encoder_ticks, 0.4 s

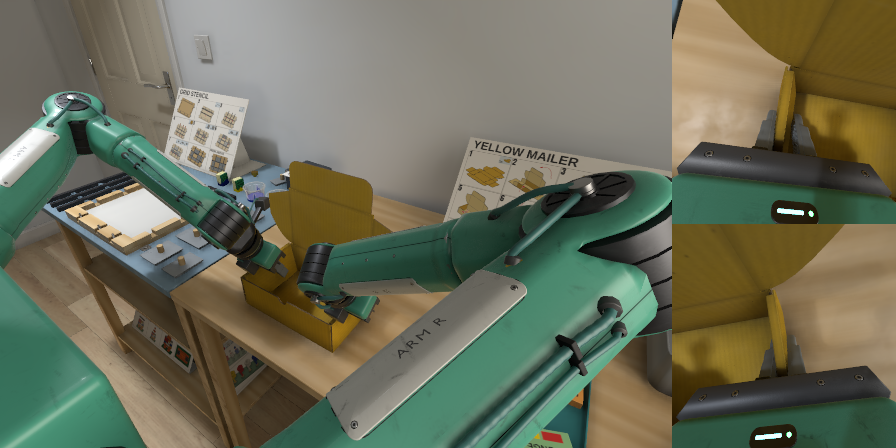R joints 115 26 -127 121 -119 60 -75, 566 -96 24, 52 0 -85, 0 -100 0, 9. L joints 110 34 -120 124 59 -66 99, 560 124 37, 53 -1 -85, 0 -100 2, 21. Torso joints 477. Base. Camera 118 -372 562, 68 50 -53, 58 -81 -2
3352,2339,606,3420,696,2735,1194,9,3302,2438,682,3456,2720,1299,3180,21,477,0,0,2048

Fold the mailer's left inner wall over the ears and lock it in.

3345,2338,598,3424,666,2742,1214,0,3305,2438,683,3454,2727,1293,3176,0,476,0,0,2048
